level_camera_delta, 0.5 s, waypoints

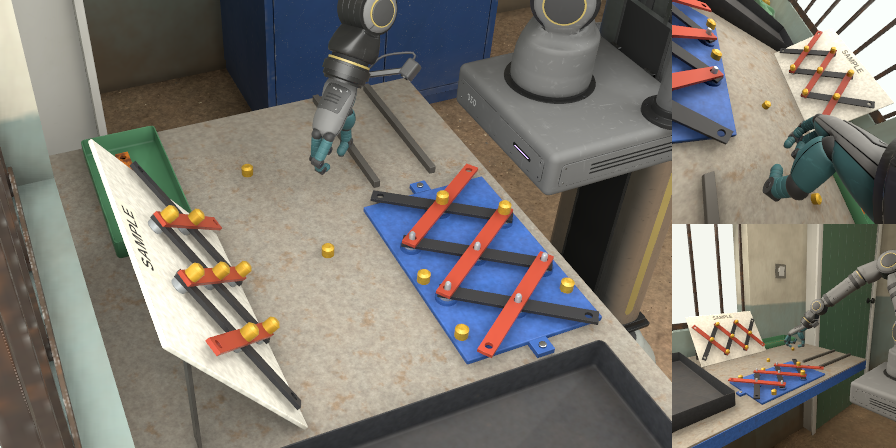R 8 777 1005, 0 100 0, -52 0 -85, 17, tips 14 19 90, 14 60 92, 5 37 62. Base. Camera 830, 1 66 75, 100 -2 0

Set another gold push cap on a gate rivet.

R379514540500501501501t501500500i500500500m500500500 B499501500
